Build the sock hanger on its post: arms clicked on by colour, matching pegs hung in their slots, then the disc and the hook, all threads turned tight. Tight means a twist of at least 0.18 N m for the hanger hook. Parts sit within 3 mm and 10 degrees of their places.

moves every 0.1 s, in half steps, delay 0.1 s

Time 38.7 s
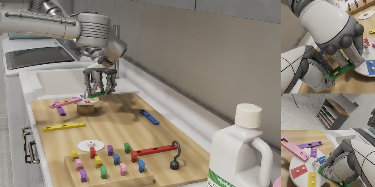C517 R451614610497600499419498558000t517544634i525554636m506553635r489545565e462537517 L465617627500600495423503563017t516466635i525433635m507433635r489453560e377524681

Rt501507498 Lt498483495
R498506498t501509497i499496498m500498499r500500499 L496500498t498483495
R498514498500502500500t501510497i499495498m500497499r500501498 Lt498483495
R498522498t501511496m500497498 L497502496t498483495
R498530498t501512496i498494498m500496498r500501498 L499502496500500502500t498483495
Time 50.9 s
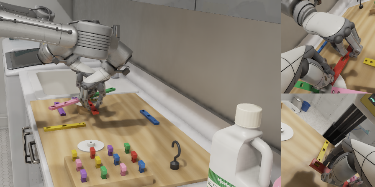C517 R457617571496600506407498464017t515531635i526564635m508564635r489547560e464542500 L449614594501600502401501510000t517456634i525446635m507447634r489455565e383545673

Rt499516495 Lt501487495r500499498
Rt499516496 Lt501487496r500499497
R498498500502500500500t499516496 L498502500t501488496m499504498
Rt499516496 Lt501488496r500499498
R496498498t499516496 L498504500500502498500t501488495
R496498500500502500500t499516495i499495498 L498512500t501488495
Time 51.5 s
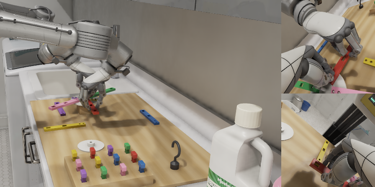C517 R457617571495600507407498464017t515531635i526564635m508564635r489547560e464542500 L449614594501600502401501510000t518455634i525446635m507448634r489454561e383545673

R496498500t499516496 L498520500t501488495r500500499e502506496
R498500500502500500500t499516496 L498528500t501488496e503512494
Rt499516496i499496499 L498532502t501488496e499520496
Rt499516496m499491496 L498532500t501488496e499524496
Rt500517496 L498530502t501488496e499522496
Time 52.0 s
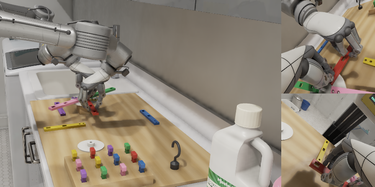C517 R456618571496600508406499465018t515530635i526564635m507564635r489547560e464542499 L449615594503600502401503511000t518455633i525446635m506448634r489454560e383545673

R500492502496500500500t500517496m499492496 L498512502t501488496
R498488502492500497500t500517496 L498490500502498502500t501489496
R498486502t499516495 L498462500t501489496
R496488500t499516495m499490495 L498440498t501489496
R494490497t499515495 L494454497t501489496
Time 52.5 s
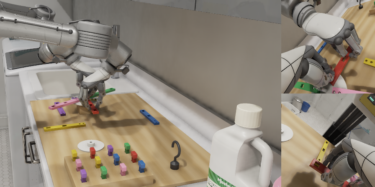C517 R457617571497600504406499465017t515531635i526565635m507564635r489547560e464541501 L449612594501600502401501511000t518454633i525445635m506448634r489454560e384542674

Rt499515495 L494480497t501489496
Rt499516496 Lt501488496
Rt499516496 Lt501488496
R500500498t499512497i500497499m499493497 L499498506t501489496
R498502498t500504499i500499500m500498499 L494488530500496500500t500492497i499505498m500502499r500499499e482482518
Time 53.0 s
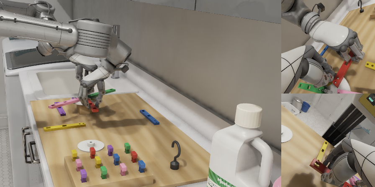C517 R456615571497600504406499465017t515531635i526564635m507564635r489547560e464541501 L449606594502600502401501511000t518454633i525445635m506448634r489454560e384539674

R496504498t500499500i500501500m501500500 L489474557498490500500t500500499i500502500m500499501r500499500e461470535
R496504500m500501500 L483462587498484500500r500501502e442462547
Ri500501500 L480454608498480502500i500502499r500502504e425456555
R498498500t500500499i500501500m500501500 L481450619498480502500r500502504e417446554
R498494498t500497500i500503500m500503500 L481454617500480502500
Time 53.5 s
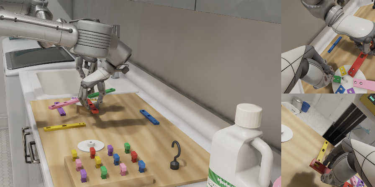C517 R456616571497600504406499465021t515529635i526566635m507566635r489547560e464541501 L446599611501600501400501500000t517457633i526446636m506447635r489454562e371530684

R498470498500496500500t499494500i500508500m500509500r500499503 L484464611500480502500r500500502
R493452495500486500500t499492500i500511500m500511500r500499506 L484484597500482502500r500500501
R479456487500468500500t499491500i500512500m500512500r500499506e502474512 L489494559500488500500
R464478479500450498500t499495500r500499505e501482520
R455502474500440498500t500499500r500498504e500496520
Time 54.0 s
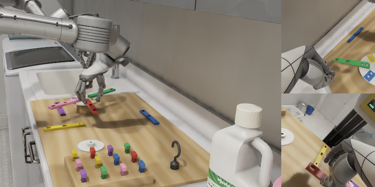C517 R455609570496600504411499454041t514521634i526577635m507578635r489546566e464536501 L442592638500600500401500484000t517458634i525448635m506447635r489455565e352522693

R455514472498438498500r500498504 Li500498500
R455520472498438498500e497508522
R453522474498440498500e498486530 L498498498
R453520474498440498500e498482532
R455520474498440498500e496494530
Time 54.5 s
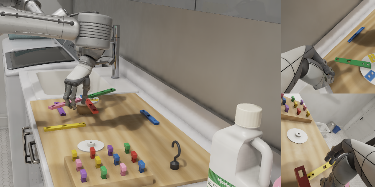C517 R443613563497600502450500414046t513520634i526581635m507582635r489543571e464535506 L442592638500600500401500484000t517458634i525448635m506447635r489455565e352522693

R455522474498440498500e496486536 Lt501497499i501498500
R455522472500440498500e496484534 Li501498500
R455524474498440498500e496492534
R457526474498440498500e490488547
R463532477499440496500e490496545 Lt500498499
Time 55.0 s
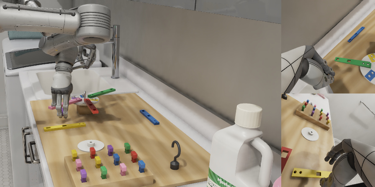C517 R431619557499600500504500400046t513520634i526581635m507582635r489543571e463532514 L442592638500600500401500484000t517458634i525448635m506447635r489455565e352522693

R470534482499444496500e492512535
R483522490498466498500
R495508495500488500500
Li501497500
hold
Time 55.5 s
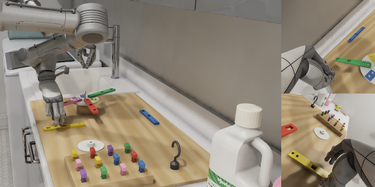C517 R425626554501600498541498409046t513520634i526581635m507582635r489543571e461533522 L442592638500600500401500484000t517458633i525448635m506447635r489455565e352522693

hold
hold
L499498496
L497496494
hold
hold
